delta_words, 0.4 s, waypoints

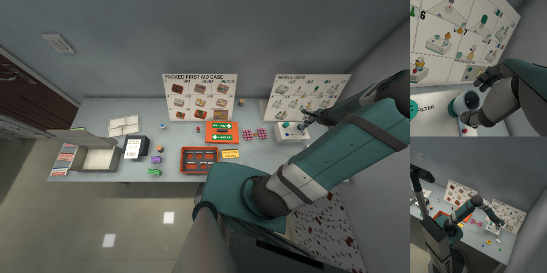R 585 674 386, 2 100 2, 73 -3 68, 52, tips 15 14 125, 24 81 126, 6 81 125. Base. Camera 822, 0 92 40, 100 0 0

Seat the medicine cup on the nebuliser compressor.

R down 17 close 19t501514498i500491499m500492499 B500500500
